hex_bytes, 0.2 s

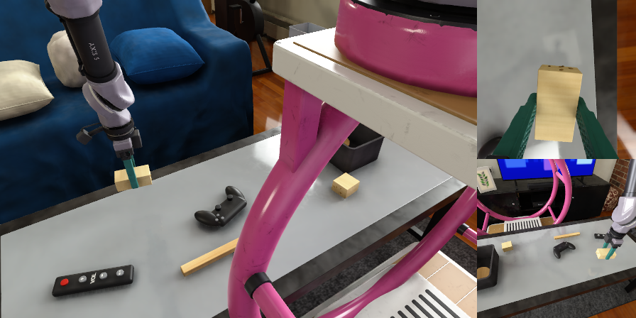R -287 562 638, 0 100 0, -31 0 95, 46. Camera 662, -1 62 78, 100 1 0

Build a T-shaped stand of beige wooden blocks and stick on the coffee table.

7BF80B9D77FE8096648BC
